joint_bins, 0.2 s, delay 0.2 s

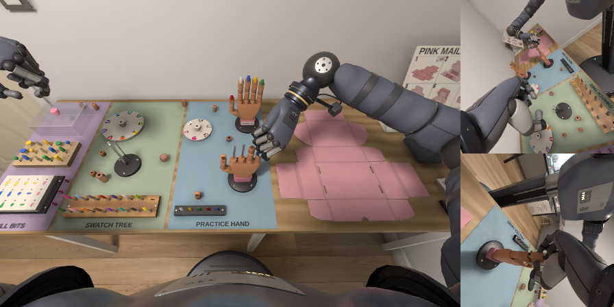R joints 70 44 -71 103 126 -83 -126, 415 -70 185, 11 60 -79, -98 19 1, 5, tips 16 32 106, 18 61 107, 7 44 67, -10 42 60, -21 40 54. L joints 84 77 -59 87 124 -101 -64, 440 410 323, 0 0 -100, -9 100 0, 14, tips 17 -26 106, 17 -68 108, 7 -44 74, -10 -40 66, -21 -39 60. Torso joints 693. Base. Head 0 56. Camera 121 0 590, 56 0 -83, 0 -100 0

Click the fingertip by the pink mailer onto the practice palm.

126 129 129 128 128 129 126 0 129 135 123 130 123 124 128 129 126 128 129 126 128 129 127 128 128 128 128 128 128 128 39 128 128 128 128 128 128 128 128 128 128 128 128 128 128 128 128 128 128 128 128 128
